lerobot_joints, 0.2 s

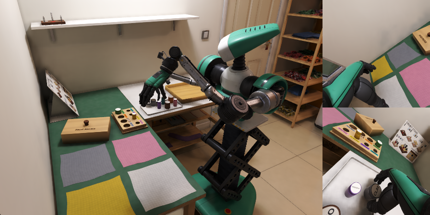R joints -33 28 63 114 64 -73 -22, 256 -583 52, 0 0 -100, 98 -20 0, 58, tips 15 10 124, 23 83 126, 6 83 125, -10 40 66, -22 39 59. L joints 97 10 -54 81 48 -107 52, 565 -4 375, 0 1 -100, -100 0 0, 96, tips 15 12 123, 21 -106 124, 4 -106 125, -13 -107 122, -28 -104 102. Torso joints 244. Base. Camera 992 795 815, -45 -76 -47, -86 50 0
{"right_j1.pos": -32.9, "right_j2.pos": 27.9, "right_j3.pos": 63.1, "right_j4.pos": 114.2, "right_j5.pos": 64.2, "right_j6.pos": -73.0, "right_j7.pos": -22.2, "right_grip.pos": 61, "right_thumb_x.pos": 15.4, "right_thumb_y.pos": 9.9, "right_thumb_z.pos": 124.3, "right_index_x.pos": 23.4, "right_index_y.pos": 83.3, "right_index_z.pos": 125.5, "right_middle_x.pos": 6.2, "right_middle_y.pos": 83.3, "right_middle_z.pos": 125.3, "right_ring_x.pos": -9.9, "right_ring_y.pos": 40.1, "right_ring_z.pos": 66.1, "right_little_x.pos": -21.6, "right_little_y.pos": 39.4, "right_little_z.pos": 59.4, "left_j1.pos": 97.5, "left_j2.pos": 10.3, "left_j3.pos": -53.8, "left_j4.pos": 81.1, "left_j5.pos": 47.8, "left_j6.pos": -107.1, "left_j7.pos": 52.1, "left_grip.pos": 100, "left_thumb_x.pos": 15.1, "left_thumb_y.pos": 12.0, "left_thumb_z.pos": 123.1, "left_index_x.pos": 21.1, "left_index_y.pos": -105.7, "left_index_z.pos": 124.2, "left_middle_x.pos": 4.0, "left_middle_y.pos": -106.2, "left_middle_z.pos": 125.3, "left_ring_x.pos": -12.5, "left_ring_y.pos": -106.9, "left_ring_z.pos": 121.6, "left_little_x.pos": -28.1, "left_little_y.pos": -104.4, "left_little_z.pos": 102.2, "t1.pos": 244.1, "forward.pos": 0.0, "left.pos": 0.0, "turn_left.pos": 0.0}

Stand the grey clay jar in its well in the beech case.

{"right_j1.pos": -32.8, "right_j2.pos": 27.9, "right_j3.pos": 63.1, "right_j4.pos": 114.1, "right_j5.pos": 64.2, "right_j6.pos": -72.9, "right_j7.pos": -22.2, "right_grip.pos": 57, "right_thumb_x.pos": 15.4, "right_thumb_y.pos": 12.9, "right_thumb_z.pos": 124.3, "right_index_x.pos": 23.4, "right_index_y.pos": 80.3, "right_index_z.pos": 125.5, "right_middle_x.pos": 6.2, "right_middle_y.pos": 80.3, "right_middle_z.pos": 125.3, "right_ring_x.pos": -9.9, "right_ring_y.pos": 40.2, "right_ring_z.pos": 66.3, "right_little_x.pos": -21.3, "right_little_y.pos": 39.4, "right_little_z.pos": 59.0, "left_j1.pos": 97.5, "left_j2.pos": 10.3, "left_j3.pos": -53.8, "left_j4.pos": 81.1, "left_j5.pos": 47.8, "left_j6.pos": -107.1, "left_j7.pos": 52.1, "left_grip.pos": 100, "left_thumb_x.pos": 15.1, "left_thumb_y.pos": 12.0, "left_thumb_z.pos": 123.1, "left_index_x.pos": 21.1, "left_index_y.pos": -105.7, "left_index_z.pos": 124.2, "left_middle_x.pos": 4.0, "left_middle_y.pos": -106.2, "left_middle_z.pos": 125.3, "left_ring_x.pos": -12.5, "left_ring_y.pos": -106.9, "left_ring_z.pos": 121.6, "left_little_x.pos": -28.1, "left_little_y.pos": -104.4, "left_little_z.pos": 102.2, "t1.pos": 244.2, "forward.pos": 0.2, "left.pos": 0.1, "turn_left.pos": 0.0}
